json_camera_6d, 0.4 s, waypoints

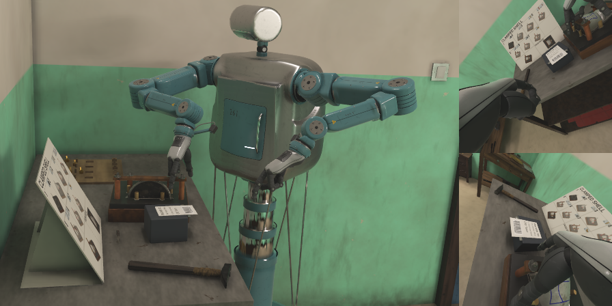R -154 84 1856, 4 95 31, -46 30 -84, 72, tips 15 -12 123, 15 106 124, 7 44 74. L 132 123 1690, -6 96 26, 87 -8 49, 0, tips 33 -78 95, 29 -110 121, 5 -40 64. Base. Camera 1535, 6 -96 -26
{"right": {"position": [-0.154, 0.084, 1.856], "rotation": [0.888, 0.106, -0.447, -0.458, 0.295, -0.839], "gripper": 0.072, "thumb": [0.015, -0.012, 0.123], "index": [0.015, 0.106, 0.124], "middle": [0.007, 0.044, 0.074]}, "left": {"position": [0.132, 0.123, 1.690], "rotation": [-0.491, -0.254, 0.833, 0.869, -0.076, 0.489], "gripper": 0.000, "thumb": [0.033, -0.078, 0.095], "index": [0.029, -0.110, 0.121], "middle": [0.005, -0.040, 0.064]}, "base": [0.000, 0.000, 0.000]}

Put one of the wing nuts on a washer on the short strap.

{"right": {"position": [-0.164, 0.043, 1.856], "rotation": [0.892, 0.110, -0.439, -0.451, 0.291, -0.844], "gripper": 0.051, "thumb": [0.015, 0.001, 0.124], "index": [0.015, 0.088, 0.125], "middle": [0.007, 0.043, 0.073]}, "left": {"position": [0.132, 0.123, 1.690], "rotation": [-0.491, -0.254, 0.833, 0.869, -0.076, 0.489], "gripper": 0.000, "thumb": [0.033, -0.078, 0.095], "index": [0.029, -0.110, 0.121], "middle": [0.005, -0.040, 0.064]}, "base": [0.000, 0.000, 0.000]}
